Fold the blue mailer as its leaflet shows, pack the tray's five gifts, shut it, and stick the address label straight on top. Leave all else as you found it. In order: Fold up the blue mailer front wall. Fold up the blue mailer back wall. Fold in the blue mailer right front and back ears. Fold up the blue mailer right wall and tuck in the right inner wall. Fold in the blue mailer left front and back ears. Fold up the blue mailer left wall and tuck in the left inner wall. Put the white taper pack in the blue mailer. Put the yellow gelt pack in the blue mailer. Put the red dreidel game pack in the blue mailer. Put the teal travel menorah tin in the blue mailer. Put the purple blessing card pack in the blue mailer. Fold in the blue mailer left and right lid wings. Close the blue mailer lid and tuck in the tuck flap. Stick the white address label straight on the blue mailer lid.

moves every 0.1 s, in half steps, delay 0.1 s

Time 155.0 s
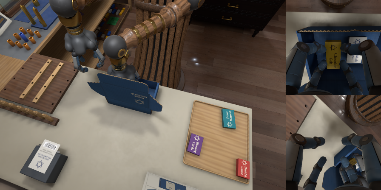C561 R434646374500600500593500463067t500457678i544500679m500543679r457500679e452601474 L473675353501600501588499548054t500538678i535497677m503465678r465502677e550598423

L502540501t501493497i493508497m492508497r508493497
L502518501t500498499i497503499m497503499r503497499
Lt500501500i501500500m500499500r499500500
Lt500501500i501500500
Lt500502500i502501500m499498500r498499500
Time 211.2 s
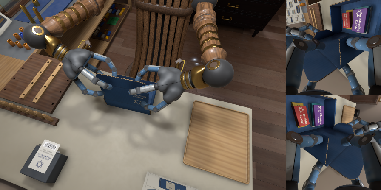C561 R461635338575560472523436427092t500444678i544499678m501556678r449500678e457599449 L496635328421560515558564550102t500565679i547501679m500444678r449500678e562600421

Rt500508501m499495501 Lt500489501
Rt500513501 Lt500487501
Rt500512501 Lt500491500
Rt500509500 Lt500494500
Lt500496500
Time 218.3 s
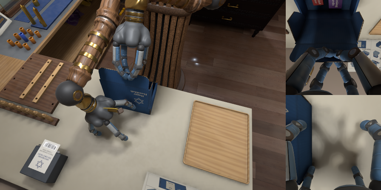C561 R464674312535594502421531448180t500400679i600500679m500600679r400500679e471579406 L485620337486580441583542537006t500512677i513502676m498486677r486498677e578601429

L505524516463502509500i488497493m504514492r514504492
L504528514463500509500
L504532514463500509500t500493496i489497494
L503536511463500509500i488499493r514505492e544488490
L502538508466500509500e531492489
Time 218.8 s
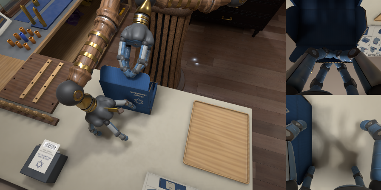C561 R464674312535594502421531448180t500400679i600500679m500600679r400500679e471579406 L486624340479553418578560519004t500510676i511500676m498487677r487498677e599598428

L502538505466500509500r512505493e517496493
L502538505466500509500t500493495m504512493
L501538503469500506500
L501536498474500506500
L498532495478500506500
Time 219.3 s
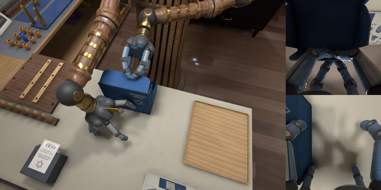C561 R464674312535594502420531448180t500400679i600500679m500600679r400500679e471579406 L486632342476522406573569498004t500511676i511501676m499488676r487499676e603597427

L498530492482500504500t500491495m505511494r511505494
L499530490486500501500
L499528490490500501500t500492495m502513492r514501492
L499520493496500500500
hold
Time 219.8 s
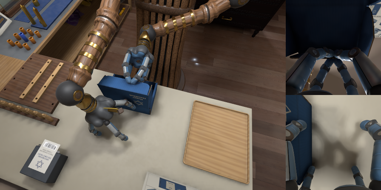C561 R464674312535594502421531448180t500400679i600500679m500600679r400500679e471579406 L485638339475503403569571484007t500513677i512502676m497487677r485498677e598598426

hold
hold
L499498502500500500500
hold
hold
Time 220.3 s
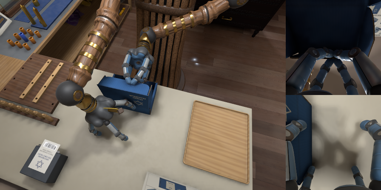C561 R464674312535594502421531448180t500400679i600500679m500600679r400500679e471579406 L485638339475501403569571483006t500512677i512501676m496486677r485497677e597598426

hold
L499498502500500500500
hold
L499502502
hold
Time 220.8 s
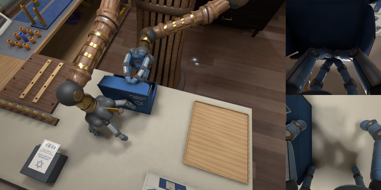C561 R464674312535594502421531448180t500400679i600500679m500600679r400500679e471579406 L485637339474500403568571482006t500512676i511501676m497487677r486497677e598598426

hold
Lt500497498i495499497m502507496r507502496
Lt500501500i501499500m501499500r499501500
Lt500502500i502499500m501498500r498501500
Lt500503500i503499500m501497500r497501500
Lt500510501i510500501m503491501r491502501
Lt500515502i515500502m504484501r484503501
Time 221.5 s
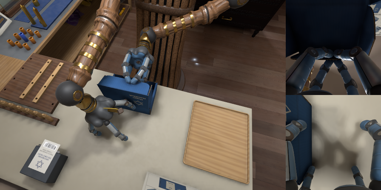C561 R464674312535594502421531448180t500400679i600500679m500600679r400500679e471579406 L485638340474500403568571482011t500514676i514500676m497484677r483497677e598598426

Lt500513502m504483502r483503502
Lt500508501i509500502m504485501r486503501
Lm503490501r491503501
Li502500501m503495500
L499500502503500499500m502499500r499502500
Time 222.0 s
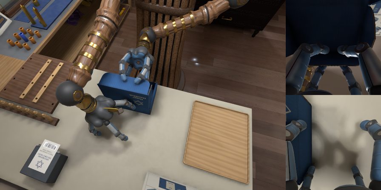C561 R464674312535594502421531448180t500400679i600500679m500600679r400500679e471579406 L485638339474501403568571482047t500529678i528500678m500463679r463500679e598598426

L501502503505500498500m502502500r501502500
L502500505508498498500t500502500i503500500r503502499
L502494508506498497500m502504499r504502499
L505490516506500497500t500506500i506500500m501500499r500501499
L508486527508500498500i505500500
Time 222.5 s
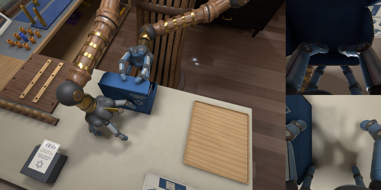C561 R464674312535594502421531448180t500400679i600500679m500600679r400500679e471579406 L486637341475506403570570487048t500531678i531500679m501463679r464501679e599598427

L512482536510500499500t500507500i507500500m500496499r496500499
L514480546514500496500t500508500i509500500m500493499r492500500
L512476541516500495500t500506500i506500500m499494500
L508468523518498496500t500507500i508500500m499492500r493500500
L504456509523498495500m499496500r496499500
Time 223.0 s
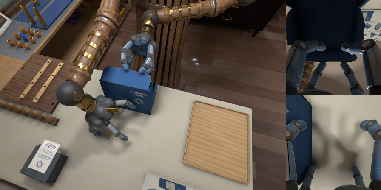C561 R464674312535594502421531448180t500400679i600500679m500600679r400500679e471579406 L489633350475520405572569496066t500542679i541500679m501456678r456501678e607596427

L503442499530500491500t500505500i506500500m499497500r497499500e506498501
L501434494533500490500e495502502
L497436494534500491500e477508505
L495442488534498491500e458514507
L494452481534498491500
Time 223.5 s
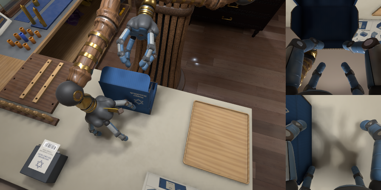C561 R464674312535594502421531448180t500400679i600500679m500600679r400500679e471579406 L490618349478549416577561516075t500547679i547500679m500453678r453500678e607596429

L490460472533500490500
L488464464532500492500
L491474470526500494500
L496488486
hold
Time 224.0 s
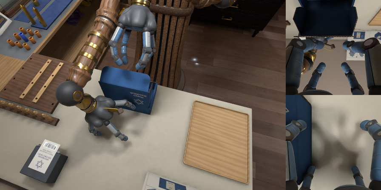C561 R464675312535594502421531448180t500400679i600500679m500600679r400500679e471579406 L487610342482572433581549531075t500547679i548500679m500453678r453500678e587601430

hold
hold
L495512484514498496500
L490526465529498493500
L490530465534500491500
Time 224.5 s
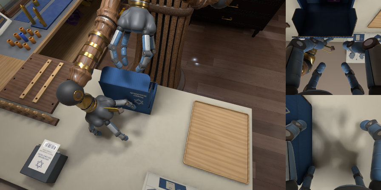C561 R465674312535594502420531448180t500400679i600500679m500600679r400500679e471580406 L487612340484577438582545535075t500547679i548500679m500453678r453500678e583601430

L491532475533500490500
L495532484532498492500
L499534490532498492500
L500538500532500492500
L502540505532500492500
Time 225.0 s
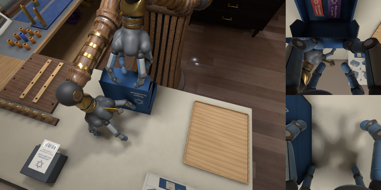C561 R464674312535594502421531448180t500400679i600500679m500600679r400500679e471580406 L486622334491593465585525547074t500547678i547500679m500453678r453500678e560600427

L503540511526500494500t500501501m500499501
L504538514521500495500t500502501
L506534519513500498500
L507530524503500499500
L510526535487500502500
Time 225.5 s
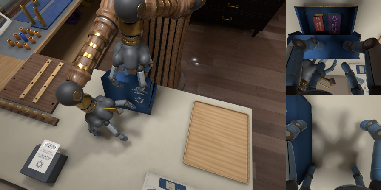C561 R464674312535594502421531448180t500400679i600500679m500600679r400500679e471580406 L487633339496599485586512550077t500548679i546500678m500452679r453500678e552599424

L513520543474500506500i502500502
L513520543467500507500t500499500
L511522542467500507500i503500502
L510524540468500508500r500501501e609494505
L509526537470500509500
